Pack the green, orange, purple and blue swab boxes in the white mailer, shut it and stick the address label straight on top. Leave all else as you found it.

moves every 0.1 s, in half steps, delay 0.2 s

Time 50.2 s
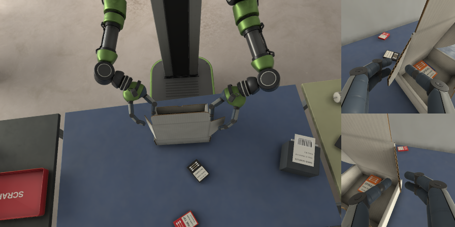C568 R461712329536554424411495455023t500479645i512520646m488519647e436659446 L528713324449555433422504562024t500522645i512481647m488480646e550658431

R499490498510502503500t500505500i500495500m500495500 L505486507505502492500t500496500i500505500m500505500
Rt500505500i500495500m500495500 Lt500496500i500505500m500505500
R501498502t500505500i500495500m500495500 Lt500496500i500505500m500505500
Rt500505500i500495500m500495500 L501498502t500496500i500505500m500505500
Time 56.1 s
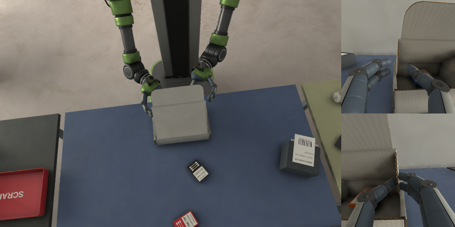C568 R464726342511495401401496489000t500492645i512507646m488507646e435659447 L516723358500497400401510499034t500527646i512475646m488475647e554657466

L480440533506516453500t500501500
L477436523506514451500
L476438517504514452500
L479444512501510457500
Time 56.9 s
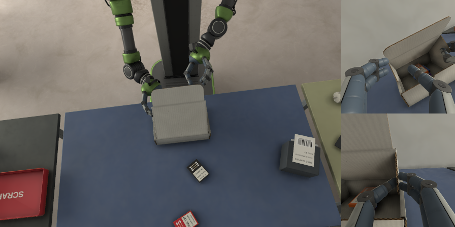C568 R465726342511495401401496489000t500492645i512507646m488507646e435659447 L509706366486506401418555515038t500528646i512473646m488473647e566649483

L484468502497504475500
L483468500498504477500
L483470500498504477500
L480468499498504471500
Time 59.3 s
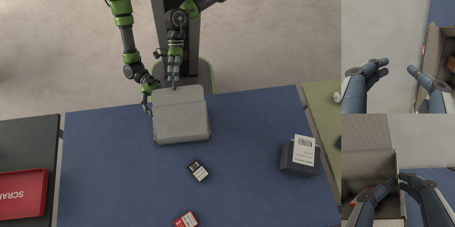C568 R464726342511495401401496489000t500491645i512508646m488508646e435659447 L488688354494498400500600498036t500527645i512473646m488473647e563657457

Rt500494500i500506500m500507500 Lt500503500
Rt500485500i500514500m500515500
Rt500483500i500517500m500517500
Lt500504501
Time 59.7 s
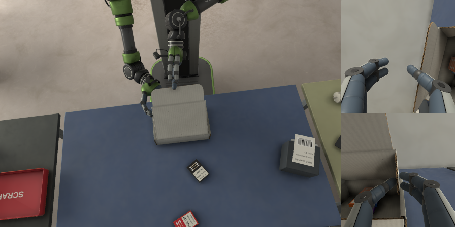C568 R464726342511495401401496489020t500480645i512518646m488518646e435659447 L488689355494495400500600495037t500527645i512473646m488473647e563657456

Rt500494500
hold
hold
hold
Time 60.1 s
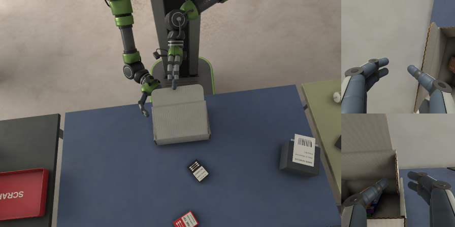C568 R464726342511495401401496489039t500472645i512528646m488528646e435659447 L488689355494495400500600495038t500528645i512473646m488473647e563657456

R497498527506500500500
R491496550511500500500
R481498571522500501500
R468498571528498501500
R442494546535494502500
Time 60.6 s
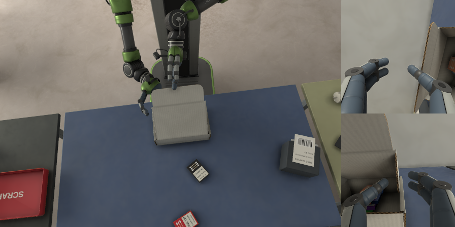C568 R463726347512500401401497488039t500472645i512528646m488528646e435659455 L488689355494495400500600495038t500528646i512473646m488473647e563657456

R417492511537492502500
R405478473542490504500
R410458439548490504500
R434436411551490507500
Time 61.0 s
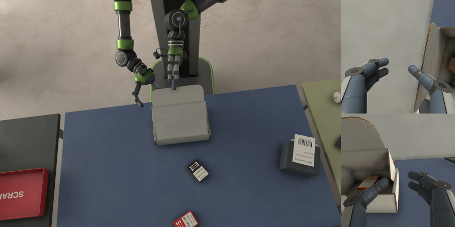C568 R455725352515516402401498484039t500471645i512528646m488528646e440657465 L488689355494495400500600495039t500529646i512473646m488473647e563657456

R462422395554490508500 Lt500501500
R499422386552492509500
R534432383552492509500 Lt500501500
R568452388552494509500
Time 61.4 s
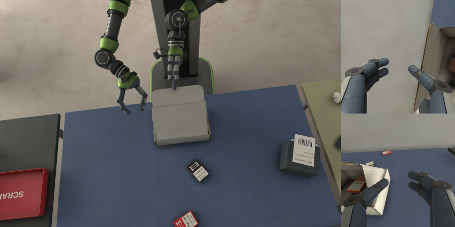C568 R445714336521545413403500477039t500472645i512528646m488528646e440658457 L488689355494495400500600495039t500529646i512473646m488473647e563657456

R592474396552494509500
R608500410552496509500 Lt500501500
R619522423552496509500 Lt500501500
R622540438552496509500 Lt500501500
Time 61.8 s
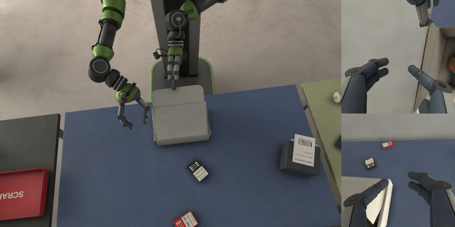C568 R455710321521566428403502474039t500472645i512528646m488528646e435659438 L488689355494495400500600495039t500529645i512473646m488473647e563657456

R623552451552498509500 Lt500500501
R620564463550498509500
R615574471550500509500
R593584481541500508500 L502504506492500501500t500501500
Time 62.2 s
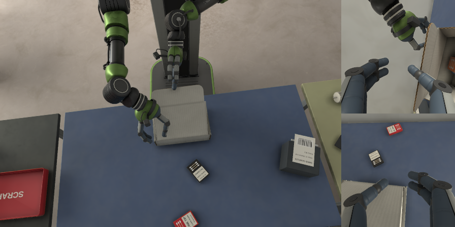C568 R477718310517587453404505473039t500471645i512528646m488528646e439655416 L488689355494495400500600495038t500528646i512473646m488473647e563657456

R562594495528500507500 L505512513479500501500
R531584516 L506526521471498502500
R511556536507500502500 L503542525469500503500t500502500
R502528540 L497550522475500503500
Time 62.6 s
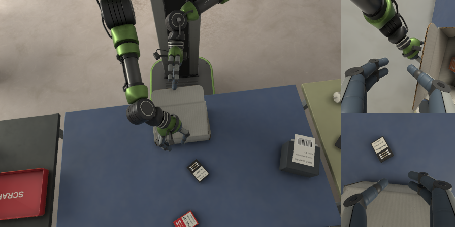C568 R489731308514594470403506474039t500471645i512528646m488528646e446646398 L488689356495489401500599489037t500527646i512473646m488473647e563657456

L499554515t500503500
L500554500504500499500t500507501
Rt500498501 L501552480523500498500t500512502
L503546467537500497500t500518504
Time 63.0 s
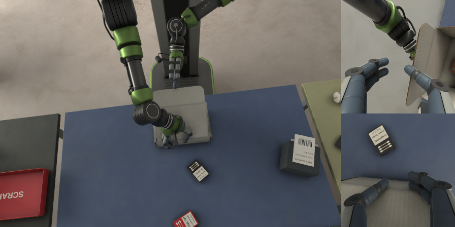C568 R489735311513595470403505475039t500472645i512528646m488529647e447647399 L488696359495477403499597477028t500518643i512473646m488473647e561658454

L505540460546500498500t500524507i500502500m500501500
Rt500497501m500498500 L502528459550500497500t500530506i500498500m500498500
L498514467552500498500t500521503i500499500m500499500
R498506511 L497504474552500498500t500518500i500495500m500496500
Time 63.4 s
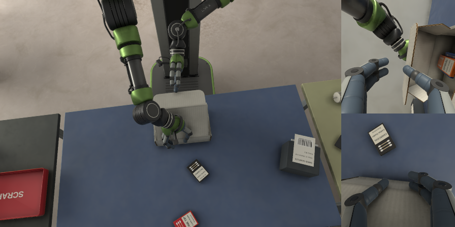C568 R489736312513595471403506475039t500472646i512528646m488529646e446648400 L489705354495499400500600499040t500530646i512474646m488473647e559658455

Rt500498500 L496498476552500498500t500512500
Rt500498500 L497496474552502498500t500507500i500497500m500497500
L497498474553502500500t500501500
L497500474553502500500t500498500
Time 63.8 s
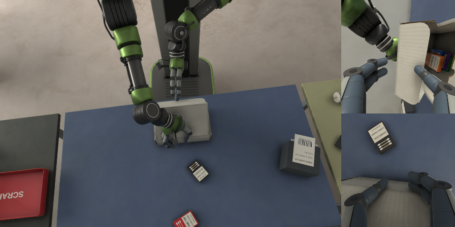C568 R489736312513595471403506475040t500471646i512528646m488528647e446648400 L489706350496524403502597524057t500544646i512469646m488470647e556659454

L497502474553502500500t500495500
Rt500499500 L497504474552502498500t500494500
L497506474552502498500t500493500
L495518481551502499500t500494500
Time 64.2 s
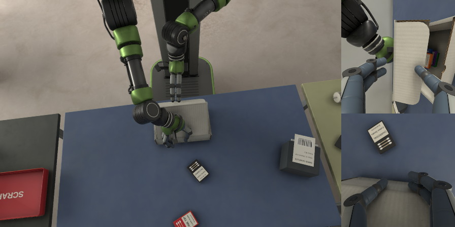C568 R489736312513595471403506475040t500470646i512528646m488527647e446648400 L489707347496551414503586551055t500541646i512469646m488469647e548659448

L497534491542500499500t500494500
L496552499536500500500t500495500
Rt500500499 L496566506532500499500
Rt500500499m500501500 L496572508530500500500t500497500i500503500m500503500
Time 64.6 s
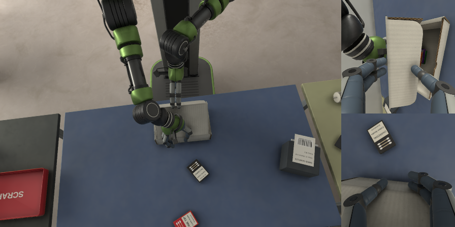C568 R489736313513595472403506475040t500470646i512528646m488527647e446648400 L489713344497573432504568573047t500533646i512469646m488469647e541659439

L498576505527500499500t500494498i500506499m500506499
Rt500500501 L497562503521500499500t500495499i500505499
Rt500500501i500499500m500499500 L499540503t500496499m500503499
Rt500505499i500496499m500495499 Lt500498500i500502500m500501500
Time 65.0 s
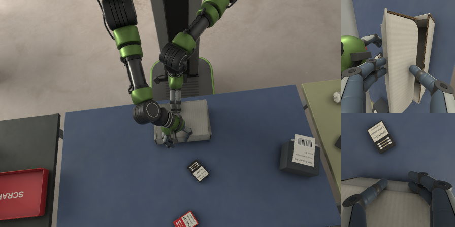C568 R489736313513595471403506475040t500471645i512528646m488528647e446648400 L488724346498582443504557582044t500531645i512470646m488471646e538658434

Rt500509497i500492498m500492498 Lt500499500i500500501m500499501
Rt500508498i500494499m500494499
Rt500504500i500498500m500497500 L499502498501502502500t500498500i500500501
Rt500499501i500502501m500500501 Lt500498500
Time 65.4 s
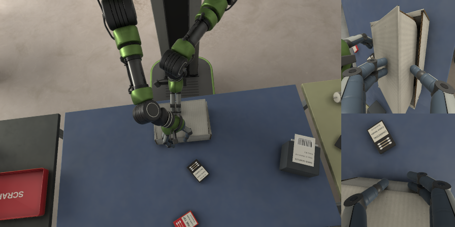C568 R489736313513595471403506475029t500477643i512522645m488524646e446648400 L488726346498584445504555584046t500533645i512470646m488471646e537658433

Rt500497501i500503501m500501500
Rt500496501i500504501m500501500 Lt500499500
R500482500m500501500 L501500502503500501500i500501500
R501456496t500496501 L503500503506500500500t500500499i500499500m500499500
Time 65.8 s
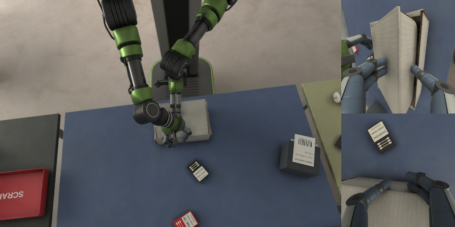C568 R489736313513595471403506475031t500476644i512524646m488525646e446648400 L488727346497584445504555584046t500533646i512470646m488471647e537658433

R490428495499494503500m500501500 L506502506509502501500t500501500i500498500m500498500
R475412501495486510500i500501500m500501500 L510502509511502500500t500501500
R450420516494476517500t500498500i500502500m500502500 L510502511511502500500
R429436532493468522500 L511502513512502498500t500501500i500500499m500500499
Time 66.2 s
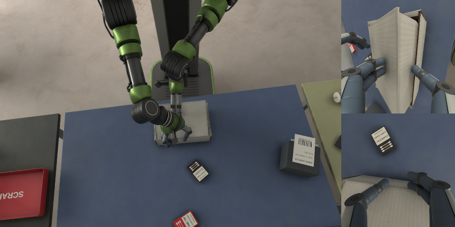C568 R488728312513595471404504472036t500473645i512526646m488526646e445650404 L489727346497586449505551586051t500535645i512467647m488468647e537658432

R415456546492462526500 L507508514513502500500t500502500i500498500m500498500
R406468551491460527500 L505516519513502500500t500501500i500499500m500499500
R412474549492464526500 L502528523511500500500t500503500i500495500m500494500
R426480542493470522500 L502536523504500501500i500496500
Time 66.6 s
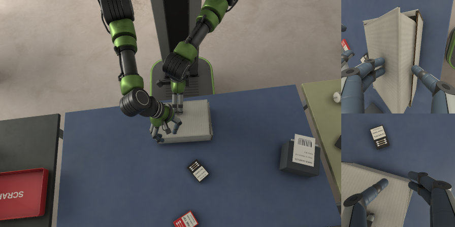C568 R476719317506595468412491454039t500471645i512528646m488528646e442653411 L491728349497589454506546589055t500536645i512464646m488465647e537658431

R449484529495478517500 L501540519m500495500
L501538515i500499500
R488494509 L501530508
Li500502500m500501500
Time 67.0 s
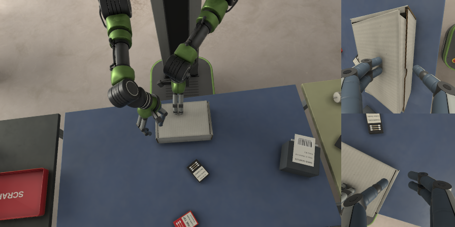C568 R465716323502594466421480443039t500471645i512528646m488528646e439655417 L491735352497590456506544590063t500539645i512459646m488459646e537658432

L498496507494500500500m500502500
L499474515485500499500t500499500i500501500m500500501
L518448519477500502500t500491500i500509500m500508500
L547430517475500503500t500488500i500512500m500512500
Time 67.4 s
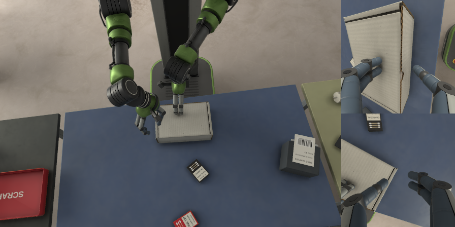C568 R465716323501594466421480442039t500471645i512528646m488528646e439655417 L490734353497588452506548588062t500538645i512460646m488459647e538658434

L579428507477502502500t500488500i500512500m500512500
L609440494481502501500t500489500i500512500m500512500
L627458481485502499500t500495500i500510500m500511500
L637476473485502501500t500496500i500505500m500506500
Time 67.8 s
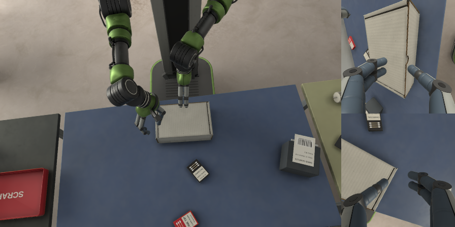C568 R465716323501594466421480442039t500471645i512528646m488528646e439655417 L500724354495582443506557582036t500525646i512473647m488472647e546659445

L640488470485502501500t500499500i500501500m500501500
L641498468483502500500t500493498i500503499m500503499
L641506468483500500500t500499500i500501500m500501500
L643512465482500498500t500495499i500504499m500505499
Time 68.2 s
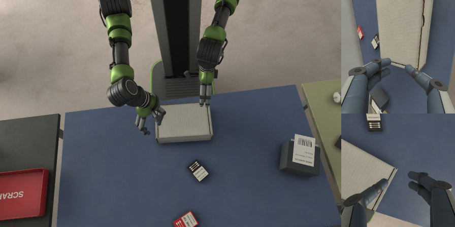C568 R465716323501594466421480442039t500471645i512528646m488528646e439655417 L525721348493577436506564576024t500519645i512479646m488478646e548659453

L643516465482502498500t500502501i500501500m500501500
L642518463482502498500
L640520464480502499500
L640522464480502499500
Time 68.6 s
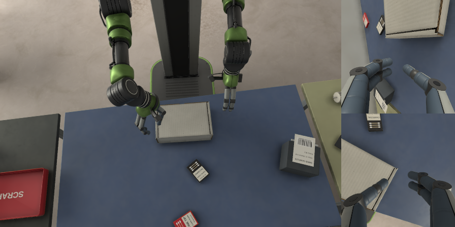C568 R465716323501594466421480442039t500471645i512528646m488528646e439655417 L548724342492570429507571570023t500520645i512480646m488480646e546659455

L640524464480502499500t500501500
L642524463478502499500
L642524463478502499500
L642524463478502499500
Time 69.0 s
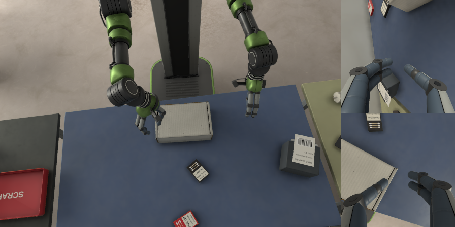C568 R465716323501594466421480442039t500471645i512528646m488528646e439655417 L567727337491563423508577563024t500521646i512480646m488480646e545659449

L643524465478502499500
L641524466478502497500
L641522468478502497500
L641520468476504498500
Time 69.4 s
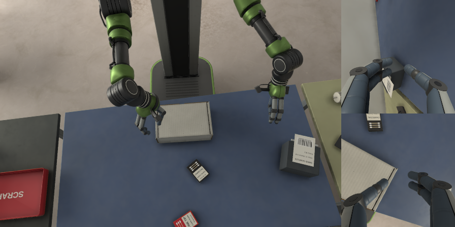C568 R465716323501594466421480442039t500471645i512528646m488528646e439655417 L593731329489552415510585551024t500521646i512480646m488480646e551659438

L628518472478502499500
L609514477482502498500
L574508486489502498500
L542502493493500498500
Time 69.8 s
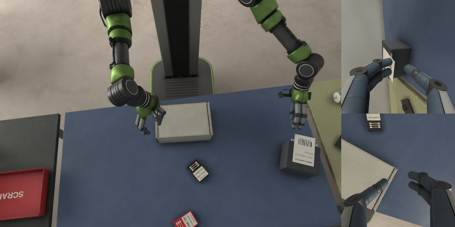C568 R465716323501594466421480442039t500471645i512528646m488528646e439655417 L611734325488543410511590541024t500521646i512480646m488480646e564655426

hold
hold
hold
hold
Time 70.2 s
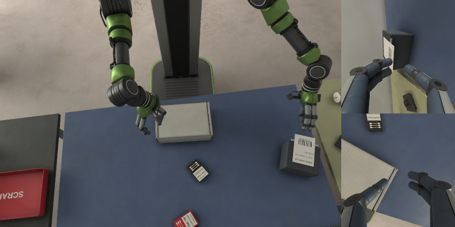C568 R465716323501594466421480442039t500471645i512528646m488528646e439655417 L616735324488540409511592539024t500521646i512480646m488480646e569653422

hold
hold
hold
L496496501
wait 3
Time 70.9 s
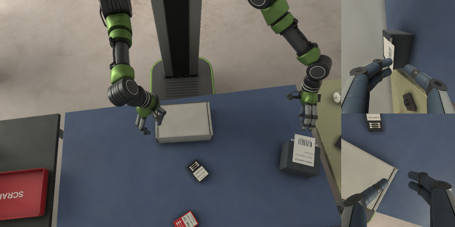C568 R465716323501594466421480442039t500471645i512528646m488528646e439655417 L616735324488540409511591539024t500521646i512480646m488480646e569654422

L497498499
L494498479
L491498458t500496500i500503500m500504500
L486498445t500495500
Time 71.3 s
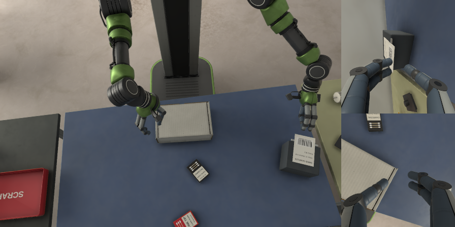C568 R465716323501594466421480442039t500471645i512528646m488528646e439655417 L616735323488540409511591539024t500521646i512480646m488480646e569653422

L485496446t500495500i500504500m500505500
L489496464t500495500i500504500m500505500
Lt500495500m500504500
Lt500495500i500504500m500505500
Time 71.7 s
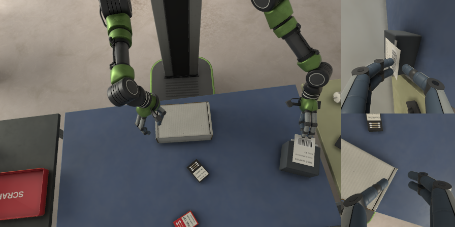C568 R465716323501594466421480442039t500471645i512528646m488528646e439655417 L614735315488540409511591539014t500515646i512484646m488485646e572651415

Lt500495500i500504501m500505500
Lt500495500m500505500
L498498501t500495500i500504500m500505500
Lt500496500i500506500m500505500
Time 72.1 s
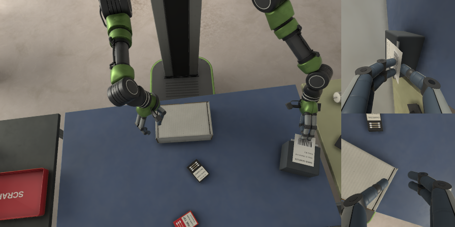C568 R465716323501594466421480442039t500471645i512528646m488528646e439656418 L614734314488540409511591539002t500509646i512488647m488491647e572650415

Li500506500m500501500
Lt500498499i500501499m500502499
Lt500494497i500503498m500504498
L498496501t500492496i500504497m500506497
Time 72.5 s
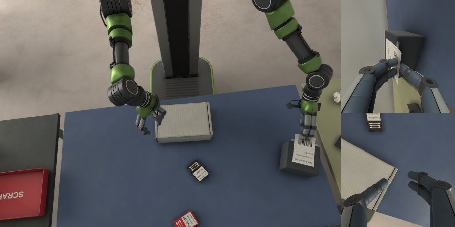C568 R465716323501594466421480442039t500471645i512528646m488528646e439655417 L614734314488540409511591539000t500508646i512491648m488492647e572650415

L501482508
L502466516
L505450526
L506438534t500495498i500504498
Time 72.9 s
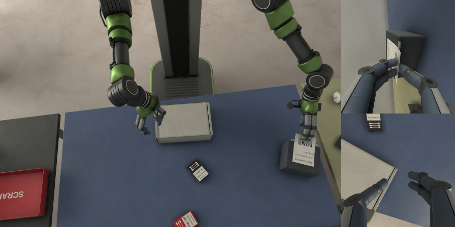C568 R465716323501594466421480442039t500471645i512528646m488528646e439655417 L614732315488540409511591539000t500505645i512491646m488493646e571651416

L507428538i500505498
L501422542
L473420542498498501500
L438424542496496501500
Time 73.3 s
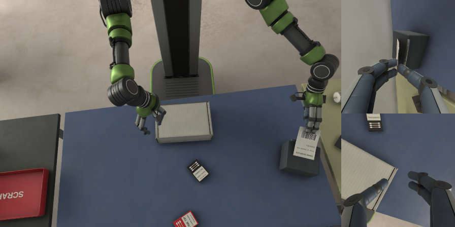C568 R465716323501594466421480442039t500471645i512528646m488528646e439656418 L615722320488540409511591539000t500506645i512491646m488493646e565655425

L401432538494494500500
L376442534492492501500
L359458532490490502500
L352472533490490502500
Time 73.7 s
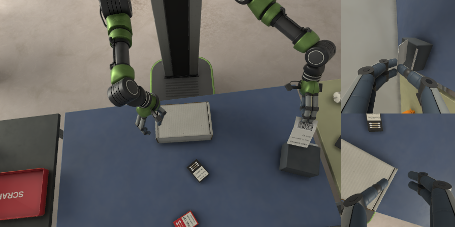C568 R465716323501594466421480442039t500471645i512528646m488528646e439655417 L603711326491539408510592538000t500506645i512491646m488493646e553659437

L348484532490490502500
L348490532490490502500
L348494532490490502500
L350496531490490502500
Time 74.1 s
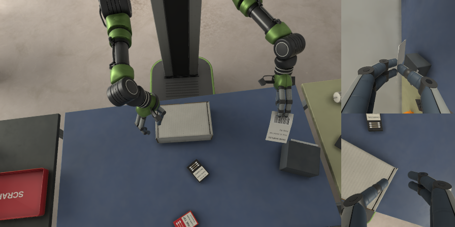C568 R465716323501594466421480442039t500471645i512528646m488528646e439655417 L579708330497534406507594534000t500506645i512491646m488493646e542659453

L350500531490490502500
L350502531490490502500
L348504532490490502500
L348504532488490502500
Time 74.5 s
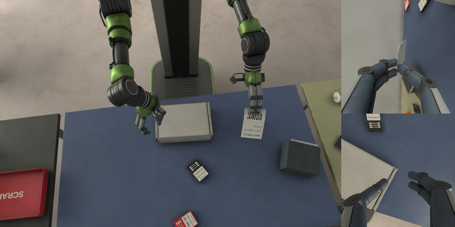C568 R465716323501594466421480442039t500471645i512528646m488528646e439655417 L552708335503529404505595529000t500506645i512491646m488493646e544657467

L348504532488490502500
L350504531490490502500
L350504531491490503500
L348504532491490503500
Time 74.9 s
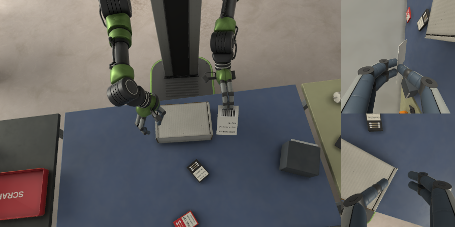C568 R465716323501594466421480442039t500471645i512528646m488528646e439655417 L531709339508525403503597525000t500506645i512491646m488493646e554657467

L348504532490488502500
L352502531490490502500
L369500526492490501500
L396500523494492502500
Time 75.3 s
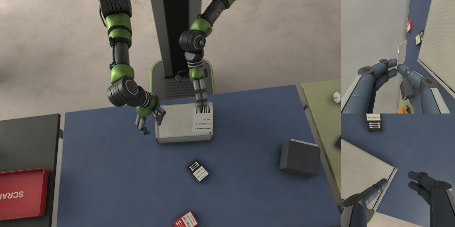C568 R465716323501594466421480442039t500471645i512528646m488528646e439655417 L505710344515519403501598519000t500506645i512491646m488493646e555658456

L433500516
hold
hold
hold
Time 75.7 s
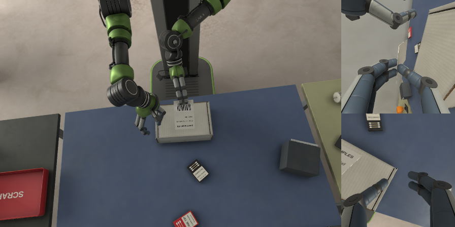C568 R465716323501594466421480442039t500471645i512528646m488528646e439655417 L494710346518517403500598518000t500506645i512491646m488493646e549659449

hold
hold
hold
hold
hold
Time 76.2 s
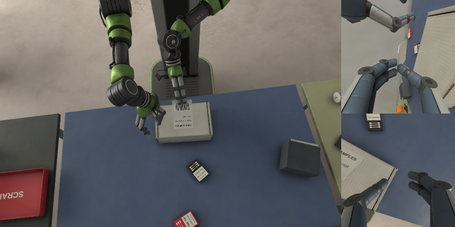C568 R465716323501594466421480442039t500471645i512528646m488528646e439655417 L494710346518518403499598518000t500506645i512491646m488493646e549659448

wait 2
L502520499504502501500
L502542495513504500500
L502554495522506501500
R504500501 L501556497526504501500
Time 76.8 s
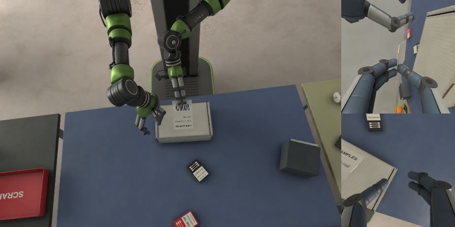C568 R465716323501594466421480442039t500471645i512528646m488528646e439655417 L494714345517521404500598521000t500506645i512491646m488493646e549659448

R526506501500502500500 L501548502530502502500
R551512505 L500538506532500501500
R575518507500504500500 L499528509534500500500
R587522506500504500500 L499524509534500500500
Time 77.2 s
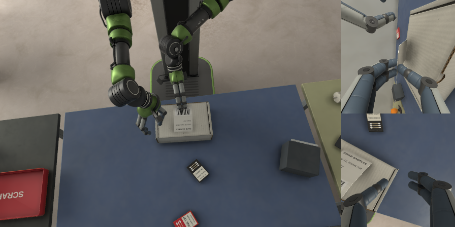C568 R470718323501594466420480443039t500471645i512528646m488528646e440655417 L494722345515537408499593537000t500506645i512491646m488493646e546659446

R594526506500506500500 L501522508532500501500
R587532506 L501518508528500501500
R569540509 L500512506
R546548509 Lt500497499i500504499
